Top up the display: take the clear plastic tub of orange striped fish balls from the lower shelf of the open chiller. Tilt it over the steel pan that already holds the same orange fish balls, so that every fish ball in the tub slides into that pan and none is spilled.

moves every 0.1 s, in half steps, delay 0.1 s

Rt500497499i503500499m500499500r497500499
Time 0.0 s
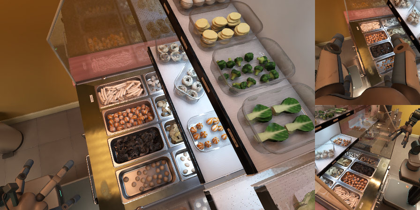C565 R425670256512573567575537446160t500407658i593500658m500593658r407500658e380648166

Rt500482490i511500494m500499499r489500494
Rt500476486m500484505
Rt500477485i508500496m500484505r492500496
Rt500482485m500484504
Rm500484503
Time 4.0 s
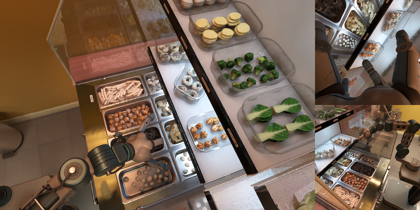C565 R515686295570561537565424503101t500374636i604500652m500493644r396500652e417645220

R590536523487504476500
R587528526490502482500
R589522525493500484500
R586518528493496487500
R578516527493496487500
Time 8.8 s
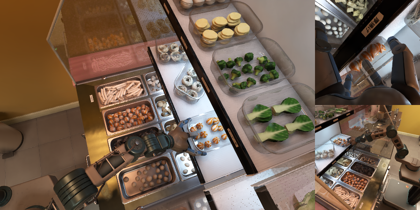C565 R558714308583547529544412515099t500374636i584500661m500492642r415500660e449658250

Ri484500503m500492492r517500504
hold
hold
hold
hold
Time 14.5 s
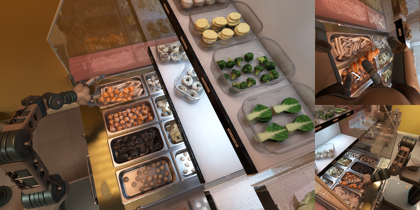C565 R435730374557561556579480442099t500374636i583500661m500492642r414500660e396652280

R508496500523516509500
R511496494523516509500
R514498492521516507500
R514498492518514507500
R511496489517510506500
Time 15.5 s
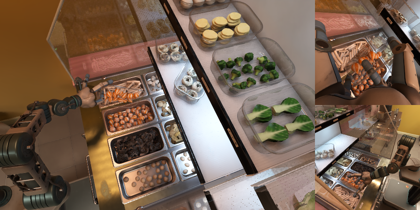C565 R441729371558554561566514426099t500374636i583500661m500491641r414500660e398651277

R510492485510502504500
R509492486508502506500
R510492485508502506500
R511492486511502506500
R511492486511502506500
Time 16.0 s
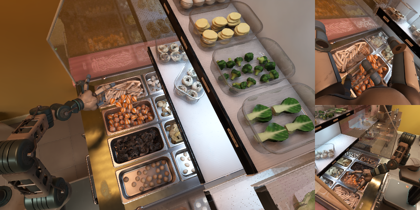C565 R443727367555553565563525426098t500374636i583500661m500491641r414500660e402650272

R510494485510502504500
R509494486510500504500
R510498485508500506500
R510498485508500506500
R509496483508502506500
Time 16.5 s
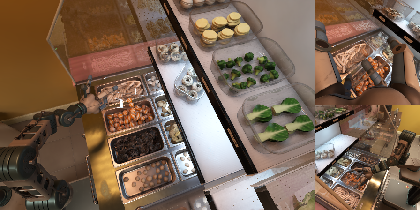C565 R446726364552550569560535428098t500374636i583500661m500491641r414500660e405648267

R509496483510502507500
R510496485510500507500
R511498483508500506500
R510496485508502506500
R511496483510502507500
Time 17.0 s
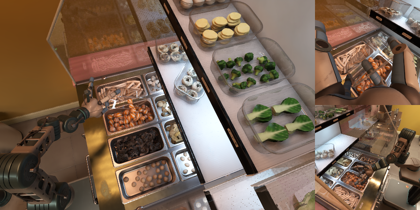C565 R449726360550548572557545431098t500374636i583500661m500491641r414500660e408647262

R514494480511502509500
R519494476511502511500
R523492472514502514500
R529490466515500519500
R533488462518502521500
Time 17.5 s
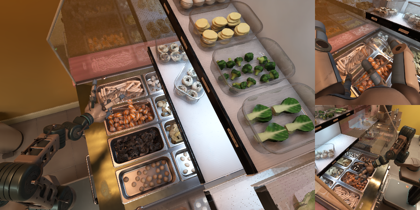C565 R453724354546546576550558436098t500374636i583500661m500491641r414500660e411646255

R533488462517502520500
R530488468515502519500
R521492476511500514500
R514494483507500510500
hold
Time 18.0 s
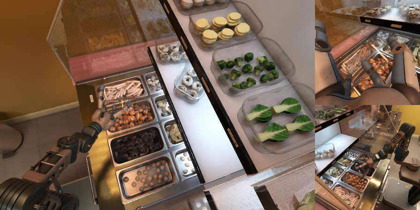C565 R460722346539542582538573444098t500374636i583500661m500491641r414500660e418645244

R501498499
hold
hold
hold
hold
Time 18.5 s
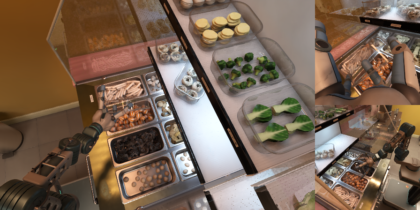C565 R461722346539543582537574444098t500374636i583500661m500491641r414500660e418645242

hold
R501498499497500497500
R500496497493498493500
R499492496486496489500
R499490496480494483500
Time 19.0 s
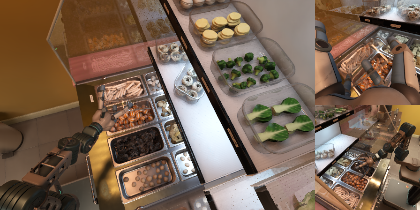C565 R461721346539544581540570442098t500374636i583500661m500491641r414500660e418645242

R500488494475492477500
R501490493472492477500e496500490
R500488492470494476500e497500494
R500488492470494476500e493500499
R499488493470492476500
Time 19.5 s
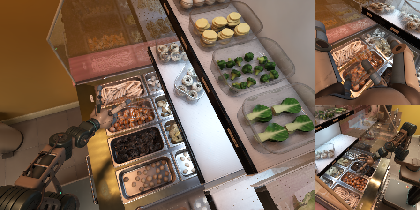C565 R461719344544555571556545430098t500374636i583500661m500491641r414500660e416645239

R500488494470492476500
R503488492472492474500
R503488489472492474500
R506486483470490476500
R510482479472490477500
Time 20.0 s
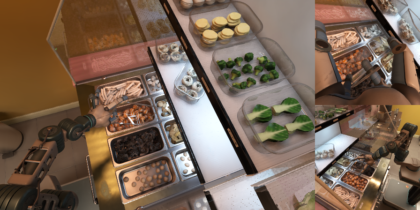C565 R462716341552561559568512428098t500374636i583500661m500491641r414500660e414645241

R516482473472490477500
R516482470472488477500
R517482469470488476500
R519480468470488476500
R519480468472488477500
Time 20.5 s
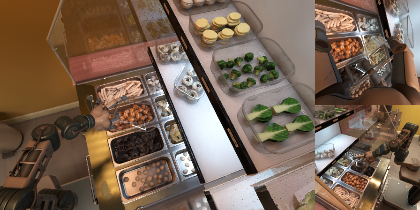C565 R466712333559564549575478437098t500374636i583500661m500491641r414500660e413644239

R519482468472488477500
R519482468470488476500
R519480468470488476500
R519480465469490477500
R522482462469492477500
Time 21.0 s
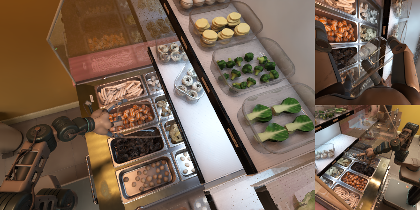C565 R471707325567562539573448456098t500374636i583500661m500491641r414500660e413644237

R524482459470494476500
R526480455470494476500
R527480451470496476500
R529480446470496476500
R529482449469498474500
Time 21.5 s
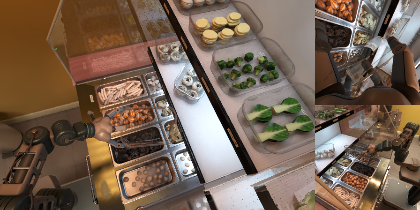C565 R479702313578556527562425478098t500374636i583500661m500491641r414500660e413645235

R530482448469498474500
R531482452470496476500
R537484455473496479500
R551490466479496481500
R564498482485496487500
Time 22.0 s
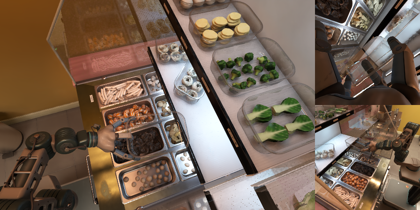C565 R488698300588545518545411502098t500374636i583500661m500491641r414500660e413645233

R581504496492494494500
R592508505497494500500
R599510509501492501500
R602512512501492501500
R602510512500492503500
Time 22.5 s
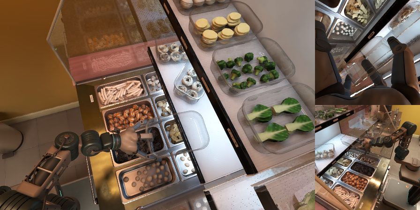C565 R511700301588544520543410510098t500374636i583500661m500491641r415500660e418645236

R600510514500492503500
R600510514501492501500
R600512514501492501500
R600512514501490501500
R597512514501492501500
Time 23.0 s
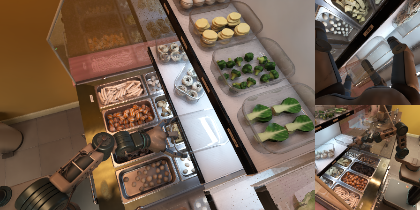C565 R537703304585547524545412514098t500374636i583500661m500491641r415500660e432648243

R588516512501494501500
R575520513501494501500
R555526513
R537528509
R520526509
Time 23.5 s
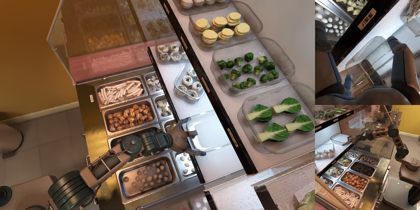C565 R557709307583549528546413516098t500374636i583500661m500491641r415500660e447656248

R508522506
R504514501
R500508500
R500502500
hold
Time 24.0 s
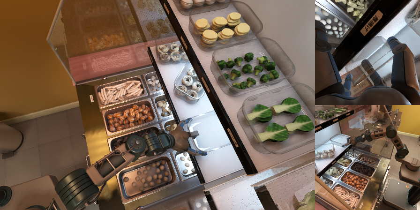C565 R558713308583548528546412516098t500374636i583500661m500491641r415500660e450659250

hold
Ri507500498m500512509r492500497
Ri516500494m500510507r485500494
Rm500512509r485500494
R500502500i515500493m500513508r485500493
Ri514500493m500514508r486500492
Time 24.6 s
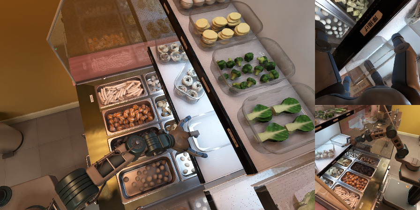C565 R558713308583548528545412515108t500374636i596500656m500501649r402500656e450659250

Ri512500493m500514507r488500493
Ri510500494m500514506
Rm500515506
Rm500515505
Rm500515504
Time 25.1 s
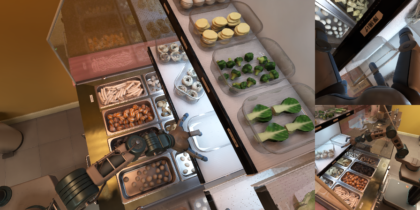C565 R559713309583548528545412515129t500374636i610500648m500522659r389500648e450659250

Rm500516504
Rm500516503
Rm500516503
R499496499m500516502
R494490497m500516501
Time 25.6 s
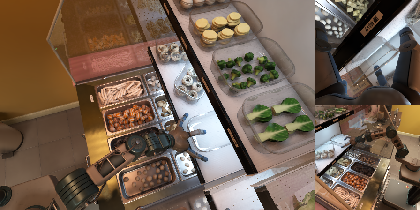C565 R559713308583548528545412516151t500374636i611500648m500544664r389500648e450659250

R487478496m500516500
R479466493m500516499
R463460488m500516499
R446456483m500516498
R429454477m500516497
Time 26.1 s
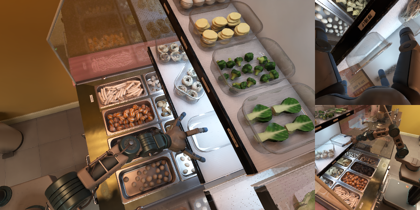C565 R552706306583548528545412516160t500374636i611500648m500567664r389500648e445655247

R420454472m500516496
R413456471m500516496e438470443
R411458470m500513496e438474440
R415460468m500510497
R421464474m500507498
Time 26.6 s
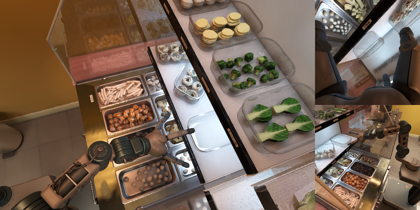C565 R531694299583547529545412515160t500374636i611500648m500588659r389500648e430646234

R434470481
R455478485m500502499
R476488493
hold
hold
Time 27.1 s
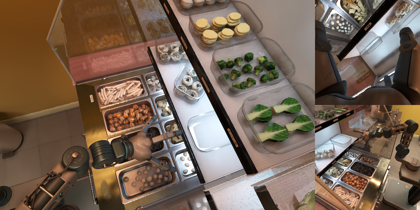C565 R518688295583548528545412515160t500374636i611500648m500593658r389500648e420644224

R500500500
hold
hold
hold
hold
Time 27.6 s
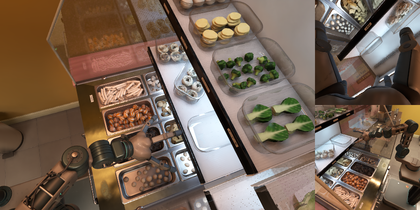C565 R518688295583548528545412516160t500374636i611500648m500593657r389500648e420644224

hold
hold
hold
hold
hold
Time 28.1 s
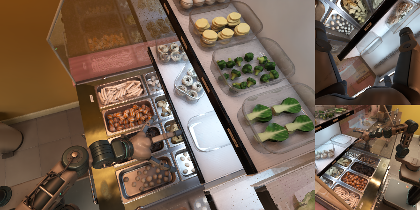C565 R518688295583548528545412516160t500374636i611500648m500593657r389500648e420644224

done
